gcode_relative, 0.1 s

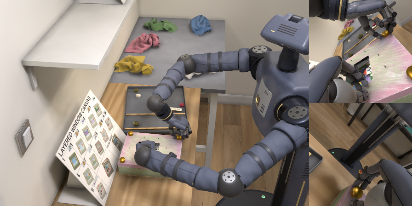R 442 -63 85, 0 0 -100, -100 2 0, 23, tips 15 28 124, 24 64 125, 6 66 125, -10 40 66, -22 39 59. L 578 72 86, -2 -26 -96, 9 96 -26, 3, tips 15 -38 124, 24 -56 125, 6 -56 125, -10 -40 67, -22 -39 60. Base. Camera 624 1170 1165, -5 -81 -59, -100 7 -2

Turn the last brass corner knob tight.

T1 G91 G1 X0.0 Y0.0 Z0.0 A0.0 B0.0 C0.0 S17.9
T1 M100 (thumb) 0.0 -1.3 0.0
T1 M100 (middle) 0.0 -1.0 0.0
T2 G91 G1 X0.0 Y0.0 Z0.0 A0.0 B0.0 C0.0 S22.1
